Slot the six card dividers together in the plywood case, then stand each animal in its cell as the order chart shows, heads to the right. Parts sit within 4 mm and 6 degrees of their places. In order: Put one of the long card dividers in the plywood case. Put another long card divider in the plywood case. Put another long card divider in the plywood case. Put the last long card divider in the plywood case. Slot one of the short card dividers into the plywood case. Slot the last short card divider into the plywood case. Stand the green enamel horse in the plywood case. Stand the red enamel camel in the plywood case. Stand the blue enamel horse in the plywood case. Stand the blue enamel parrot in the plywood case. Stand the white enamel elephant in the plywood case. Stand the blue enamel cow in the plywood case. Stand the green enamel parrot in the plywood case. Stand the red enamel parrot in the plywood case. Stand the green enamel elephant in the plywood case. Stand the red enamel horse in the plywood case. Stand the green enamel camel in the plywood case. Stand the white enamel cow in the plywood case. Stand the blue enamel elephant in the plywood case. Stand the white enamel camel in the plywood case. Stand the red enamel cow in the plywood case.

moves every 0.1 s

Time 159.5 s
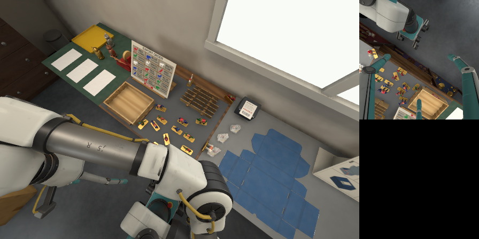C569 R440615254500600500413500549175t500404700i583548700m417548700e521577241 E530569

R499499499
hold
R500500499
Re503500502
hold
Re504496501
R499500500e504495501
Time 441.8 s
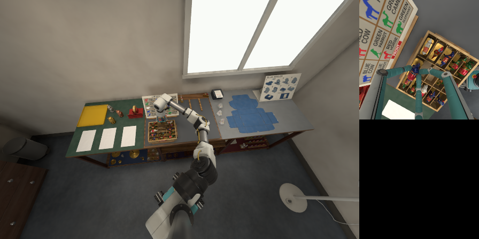C558 R464753406494600507512508401015t500470703i506502699m494502700e548695364 E456558

R501521500499500501500
R501532500
R501533499
R500528498
R500520498
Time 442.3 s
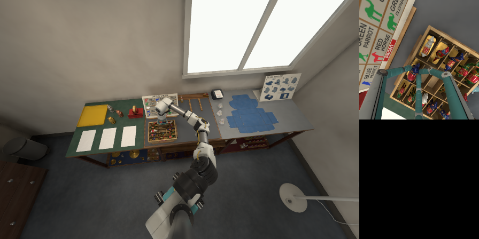C558 R464766406494600506512507401015t500470703i506502699m494502700e548699362 E456558

R500511499
R500504499
hold
Ri500503500
Ri499504500
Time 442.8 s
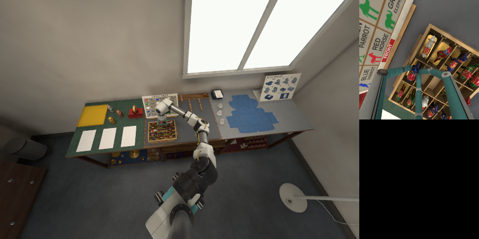C558 R464768407493600506512507401016t500470703i506503699m494502700e548700361 E456558

Rt500507499m503494499
R500500498t500502499i500499500m501498499
Rt500499500m499500500
Rt500498500i502498500m498500500
R500498498t500498500i503499500m498501500
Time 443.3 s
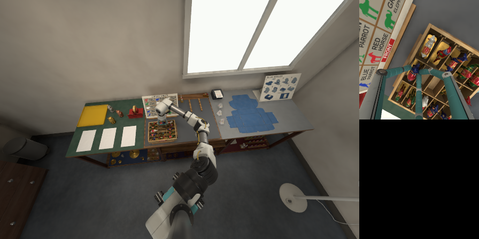C558 R464768407493600506512507401017t500469703i506503699m493503700e548700362 E456558

R500494498t500497500i503500500m497501500
R500490497t500496499i508504500m493504500
R500482498t500494498i515510500m484509500
R500475499t500493497i518512500m482511500
R500466500t500492498i517511500m483511500
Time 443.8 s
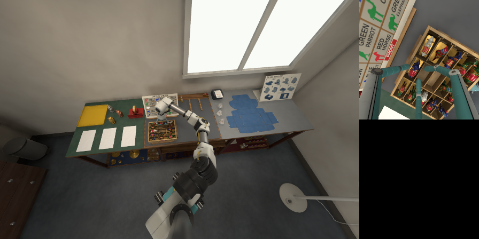C558 R464762406493600507512507401050t500461700i524513699m476513700e549698362 E456558

R500461500t500497499
R500464500t500501500
R500471499t500504500
R500483499t500505500
R500491499t500504500
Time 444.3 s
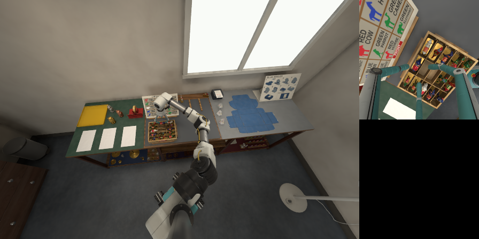C558 R464750407493600507512507401060t500463700i531518699m469518700e548694364 E456558

hold
hold
hold
B499498502
B495493509
B490485519
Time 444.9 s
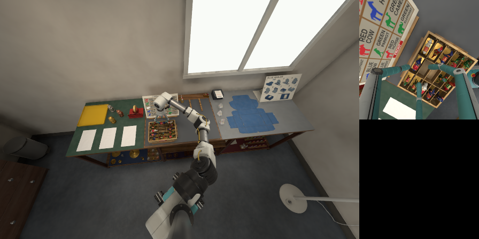C558 R464750407494600507512507401059t500464700i531518699m469518700e549693365 E456558

B485475530
B480467540
B476460548
B473454555
B471449561
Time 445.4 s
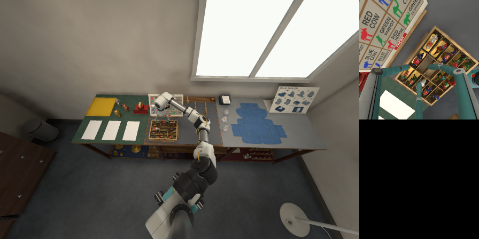C558 R465750408494600507512507401059t500464700i531518699m469518700e550693366 E456558

B469445567
B467442570
B466440572
B466440573
B467441572
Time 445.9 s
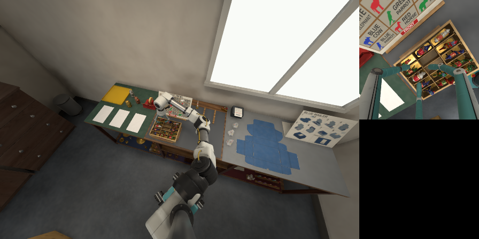C558 R465750408493600506512507401059t500464700i531518699m469518700e549693366 E456558

B468443569
B469446565
B472451559
B475457552
B478463545
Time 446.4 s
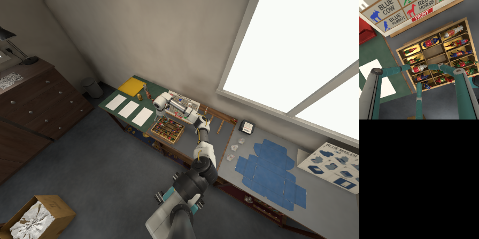C558 R463750407493600506512507401059t500464700i531518699m469518700e547693364 E456558

B482471536
B487479526
B492487516
hold
hold
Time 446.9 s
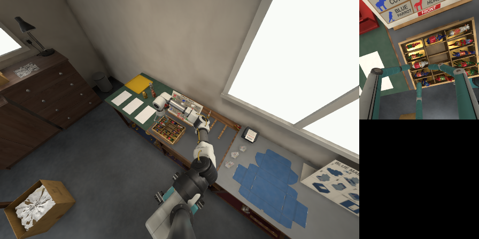C558 R462750405493600506512507401059t500464700i531518699m469518700e546693363 E456558

R499495498 B500500500
R501483498
R504467500
R508447502
R511433502500499500500e506465512
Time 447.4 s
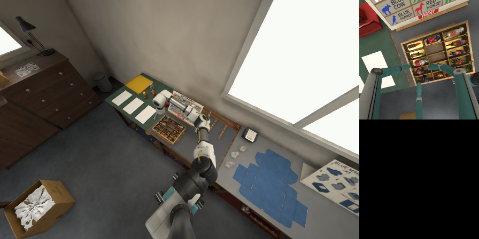C558 R464741407493600507512507401059t500464700i531518699m469518700e548690366 E456558

R520426504500496500500e515453513
R531428505500494499500e525446511
R545437509499490499500e535450505
R556448512499488499500e541457499
R566464515498485499500e548468492
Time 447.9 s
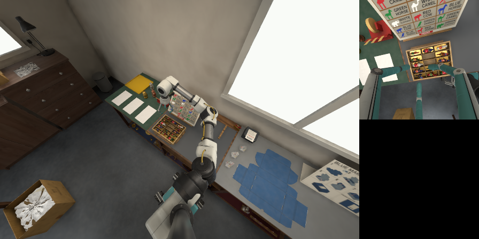C558 R479712410494600506522507403059t500464700i531518699m469518700e559669370 E456558

R572478516498484499500e551480486
R576489516499483499500e551484483
R577495517499483498500
R577497517499483498500
R577498517499484498500
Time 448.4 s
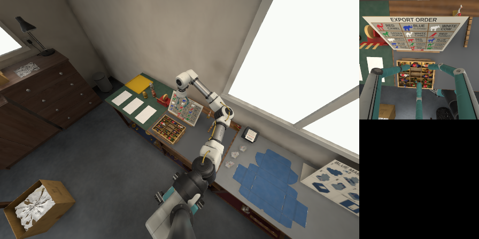C558 R511707418495600502545505411059t500464700i531518699m469518700e580661362 E456558

R577498516500484498500
R578498516500483498500
R577498516500483498500
R577498517500483498500
R577499517500483498500
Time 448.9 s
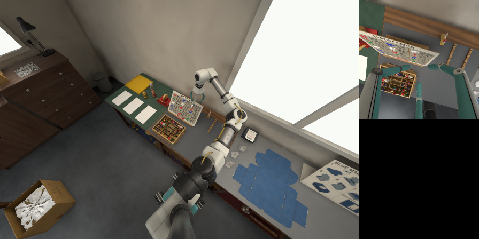C558 R544707426496600500566503425059t500464700i531518699m469518700e595655353 E456558

R577501517500483498500
R575510516501483498500
R571522515501483498500
R563538512501484498500
R553551510501486498500
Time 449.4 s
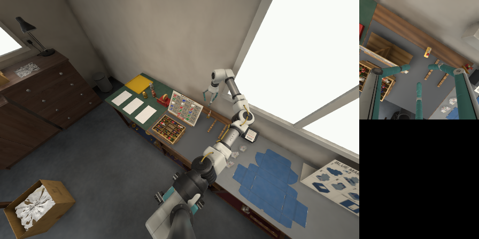C558 R576714434498600500583501444059t500464700i531518699m469518700e601652348 E456558

R540563508501489498500
R529570506501492499500
R520573503
R513572501
R507561499
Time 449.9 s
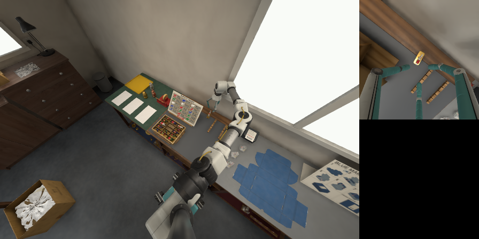C558 R589744437500600500589500454059t500464700i531518699m469518700e600655349 E456558

R503546499
R501526498
R500511498
hold
hold
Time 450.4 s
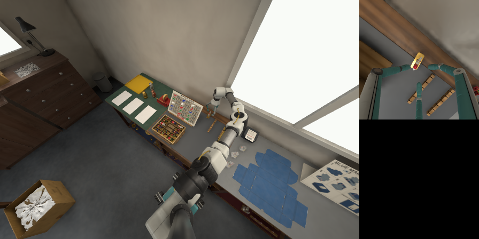C558 R590757438500600500589500454059t500464700i531518699m469518700e598659350 E456558

hold
hold
hold
R499497497
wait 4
Rt500498500i495497502m506496501
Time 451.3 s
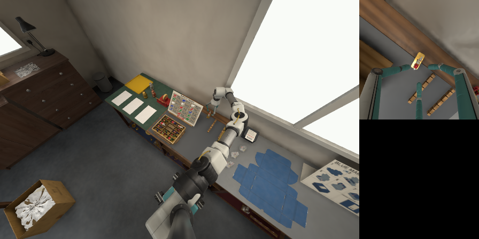C558 R589756437500600500589500454059t500464700i531518699m469518700e598659350 E456558

hold
Ri494497501m506496501
Ri492496500m507496500
Ri492495500m508496500
Ri492495500m508496500
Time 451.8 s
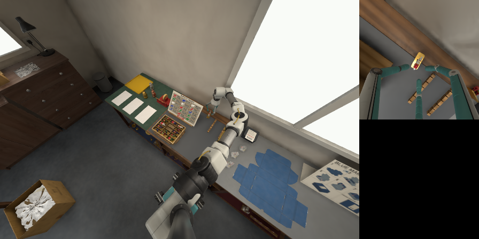C558 R589756437500600500589500453045t500462700i521512701m479512701e598659350 E456558

Ri492495499m508496499
Ri493496499m507496499
Ri495497499
hold
hold
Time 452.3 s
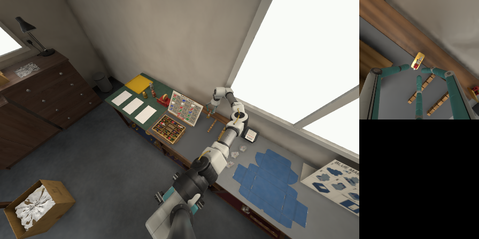C558 R589756437500600500589500453030t500462700i512507700m489507700e598659350 E456558

R500510499500499500500
R501521499500498499500
R500530499
R500529499
R498522499500499500500
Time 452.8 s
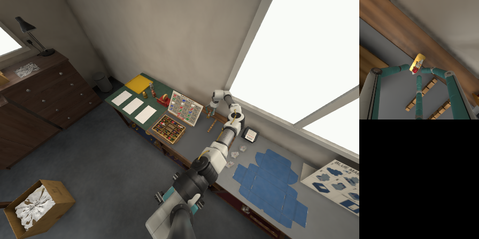C558 R590766438501600500589499455030t500462700i512507700m489507700e596663352 E456558

R497514499
R496506499
hold
hold
hold
Rt500505501i494497500m505497500
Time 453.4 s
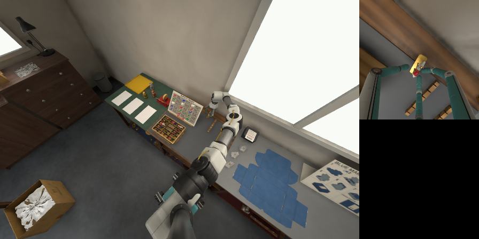C558 R589769438500600500590499456030t500462700i512507700m489507700e594666353 E456558

Rt500503502
Rt500504502m505497500
Rt500505501
Rt500507500
Rt500508500
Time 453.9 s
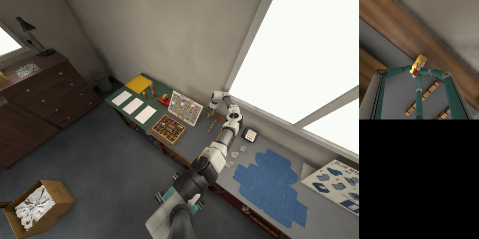C558 R589769438500600500590500456016t500471702i506504700m494504700e594666353 E456558

Rt500508500
Rt500508500
Rt500508499
Rt500509499
Rt500510498
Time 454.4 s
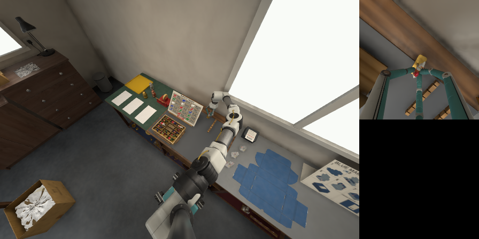C558 R589769438500600500590500456009t500482702i506505700m494505700e594666353 E456558

Ri498498499m501498499
Ri498496499m501496499
R500497498i497494498m502493498
R500493498i497492497m502492498
R500486498i496490497m503490497
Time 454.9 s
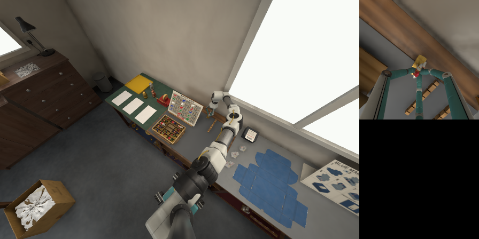C558 R589769438500600500590499456008t500483702i506504699m494504700e594666352 E456558

R500475498
R500466498
R499463498
R499466498
R499477498
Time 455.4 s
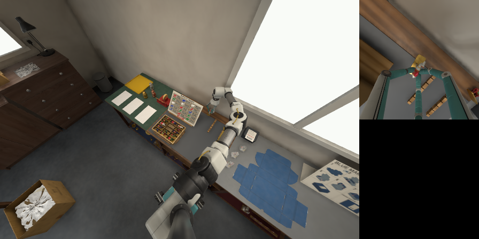C558 R589756438500600500590500456008t500481702i505502699m494502699e597660351 E456558

hold
R500495498
hold
hold
R506485493
R513474486
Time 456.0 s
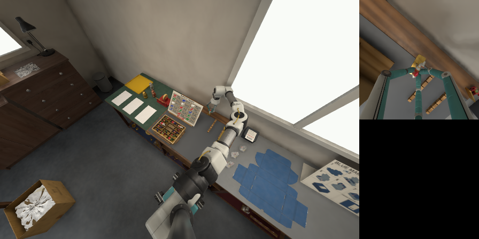C558 R589754438500600500590499456008t500481702i505502699m494502699e598659350 E456558

R520472470501501500500
R517481455501504500500
R491491449500510500500
R459496451499518500500e514477481
R434499456499527499500
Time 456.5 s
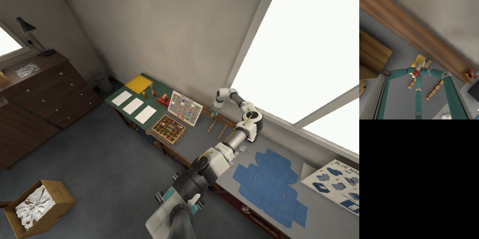C558 R589747422501600500585499447008t500481702i505502699m494501699e608642339 E456558

R425499461499534499500
R424498464499538498500
R423498467499540498500
R421498472499541498500
R420499476498541499500
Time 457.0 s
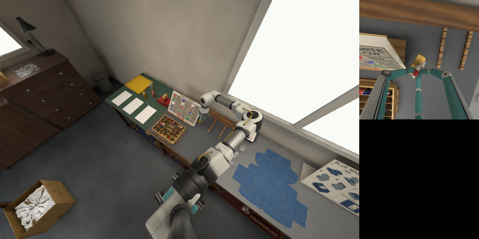C558 R557747407504600499545497411008t500481702i505502699m494501699e607644342 E456558

R419499482498541499500
R418499487498540499500
R417498493498540499500
R417498497498540499500e451549533
R418498501498540499500
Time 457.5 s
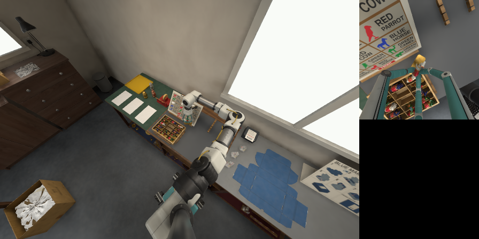C558 R522747402503600493486494401008t500481702i505502699m494501699e592665355 E456558

R418498503498538499500
R419500503499532500500
R422503503499525500500
R438509502500515500500
R457515501500508500500
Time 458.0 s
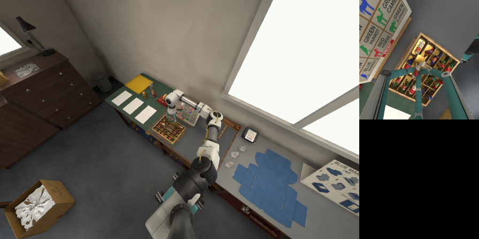C558 R488749403500599490445491417008t500481702i505502699m494501699e565679365 E456558

R478513500
hold
hold
hold
hold
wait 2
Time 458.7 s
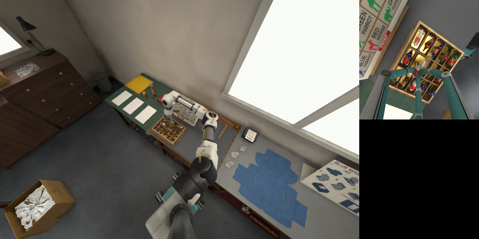C558 R483753403499599490443491418008t500481702i505502699m494501699e561682366 E456558

R501499499
hold
hold
hold
R500509499
R500521499499500500500
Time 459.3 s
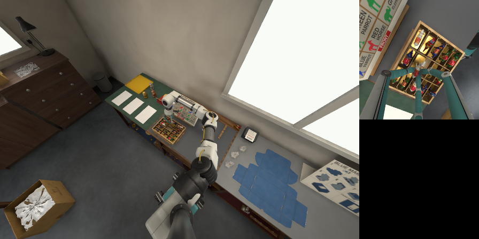C558 R483755404500599490443491418008t500481702i505502699m494501699e561682366 E456558

R500531499
R500533499499501500500
R500528499
R500521498
R500511498
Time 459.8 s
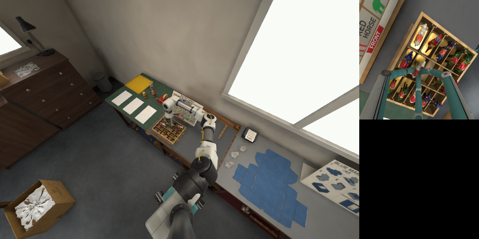C558 R483767404500599488442490419008t500481702i505502699m494501699e559687365 E456558

R500504498
hold
hold
R500499499t500506498i500501500m501501500
Rt500502499m500501500
R500498498t500499500m499500500
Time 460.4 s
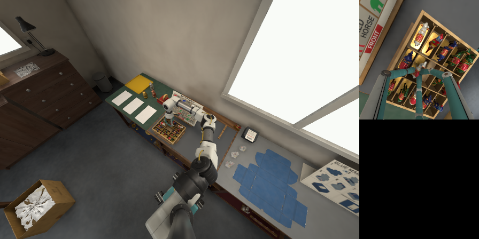C558 R483768404499599489442490419009t500482701i506504700m494504699e559687365 E456558

R499496498t500497501i501499500
R499492498t500497500i502499499m498499499
R500487498t500498500i503500500m497501500
R502476498t500496499i506503500m493504500
R508467498t500494498i511507500m489507500
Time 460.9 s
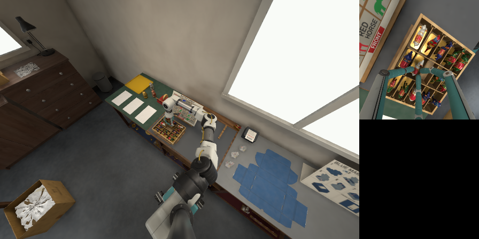C558 R483763403499599489442490419020t500476702i511505699m488505699e560686365 E456558

R529466498t500494498i513509500m488508500
R553473497501501500500t500499498
R571483497501502500500t500502499
R579491496502503500500i501501500m499502500
R580497496502505500500
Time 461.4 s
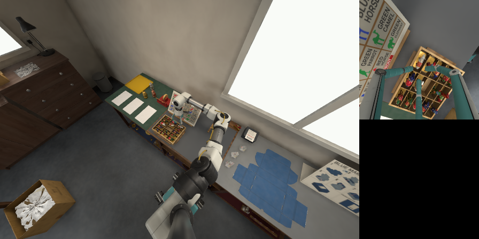C558 R508755403499600491440492420038t500474699i522513699m478512699e579676361 E456558

R580498496503506500500
R580498496504507499500
R580497496504506499500
R580498496504507499500
R580498496504507499500e530446469
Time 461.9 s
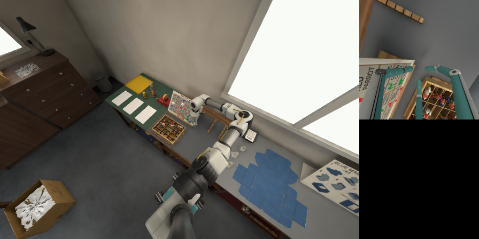C558 R542755403499600497433497426038t500474699i522513699m478513699e602653348 E456558

R580498496504507499500
R580498496504507500500
R581498496504507499500
R581498496504507499500
R580498496505507499500
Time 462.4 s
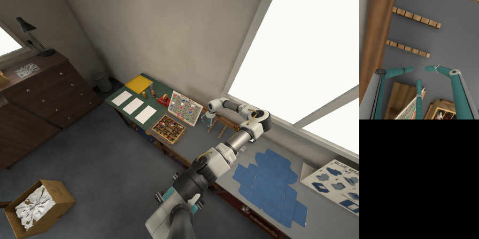C558 R577755403500600503425502433038t500474699i522513699m478513699e610633335 E456558

R580499496505507499500
R580498496505507499500e513494477
R580498496504507498500
R580499496504506498500
R580499496504506498500
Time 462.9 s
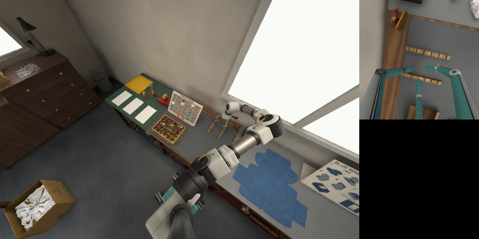C558 R612754402502600509419507442038t500474699i522513699m478513699e616627324 E456558

R580499497504506498500
R579499496503506498500
R577503497503504499500
R572509497502503499500e509535499
R555517498
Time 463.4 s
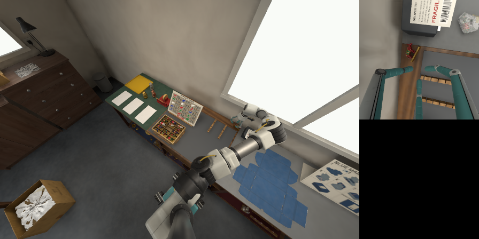C558 R646757402504599513415510448038t500474699i522513699m478513699e620634319 E456558

R536521498
R517516499
hold
hold
hold
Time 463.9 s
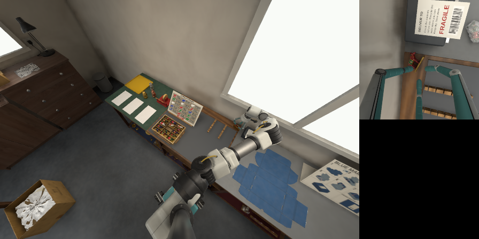C558 R653762402504599513415511448038t500474699i522513699m478513699e620641320 E456558

hold
Rt500504500i492496501m507496501
hold
Ri492495500m508495500
Ri495497499m506496499
hold
